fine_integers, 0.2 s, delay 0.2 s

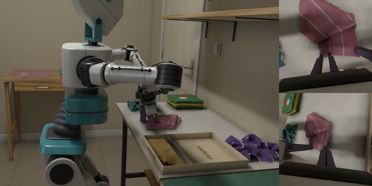R 359 -32 41, 26 48 -84, -1 -86 -50, 2. L 349 94 14, 0 -2 -100, -1 -100 2, 22. Base. Camera -30 -1318 513, 23 94 -23, 97 -23 5
35907,-3150,4121,-25954,998,-3422,191,34862,9375,1359,31218,-161,23,2203,0,0,0

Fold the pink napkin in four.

35953,-3151,4099,-25954,1001,-3421,0,34766,9430,1062,31208,-152,70,1708,19,-5,-3
